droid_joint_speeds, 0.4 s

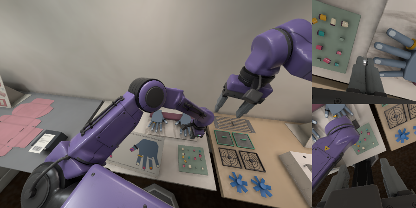R joints 141 32 65 97 96 112 -160, 447 -111 420, 0 0 -100, 0 -100 0, 60. L joints 116 -17 35 75 -18 -57 2, 493 -58 91, 0 1 -100, 92 39 0, 5. Torso joints 809. Base. Camera 124 31 706, 63 27 -73, 40 -92 0

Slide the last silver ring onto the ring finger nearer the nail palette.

[0.00, 0.00, 0.00, 0.00, 0.00, 0.00, -0.01, 0.36, -0.07, 0.04, 0.06, -0.03, -0.11, -0.03, 0.08, 1.00, -0.002, 0.000, 0.000, 0.000]
